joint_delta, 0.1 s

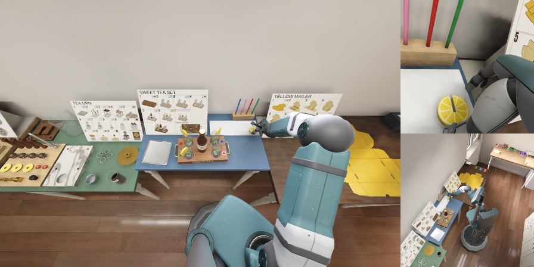R joints -27 51 98 -10 28, 618 314 44, -2 31 -95, 100 8 1, 42, tips 15 7 125, 15 86 126, 6 44 74. Torso joints 674. Base. Head 44 57. Camera -10 222 792, 38 38 -84, 70 -71 0

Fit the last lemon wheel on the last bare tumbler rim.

R498513494493500501t500500500i500500500m500500500 B500500500
